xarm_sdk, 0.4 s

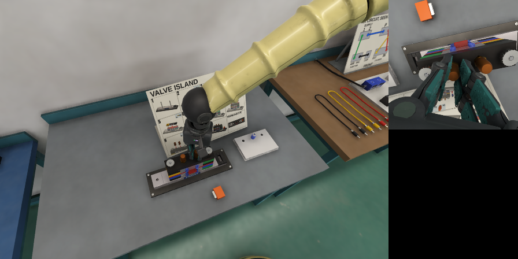R 667 -274 1003, 1 0 -100, 91 40 1, 16. Base. Camera 527 -21 1544, 30 -49 -82, -85 -53 2
arm.set_servo_cartesian([667.2, -274.2, 1002.8, 179.5, -0.1, 113.8])
arm.set_gripper_position(120)
base.move(0.0, 0.0, 0.0)

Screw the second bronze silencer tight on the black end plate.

arm.set_servo_cartesian([667.0, -273.5, 1002.5, 179.5, -0.2, 61.5])
arm.set_gripper_position(0)
base.move(-0.1, 0.0, 0.0)
